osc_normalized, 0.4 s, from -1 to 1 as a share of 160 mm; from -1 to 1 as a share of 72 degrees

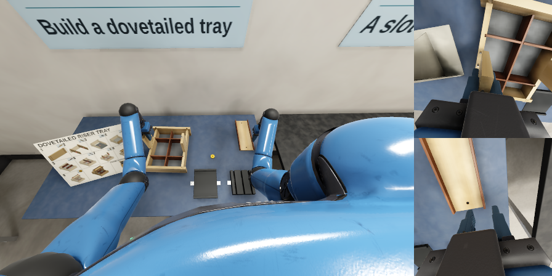R 445 -473 103, 0 0 -100, -30 -96 0, 36. L 619 176 174, 1 -1 -100, -33 -94 0, 19. Base. Camera 97 -22 855, 51 -17 -84, -31 -95 0

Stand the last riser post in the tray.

[0.000, 0.000, 0.000, 0.000, 0.000, 0.000, 0.24, 0.019, 0.046, -0.099, 0.000, 0.000, 0.000, 1.00, 0.000, 0.000, 0.000]
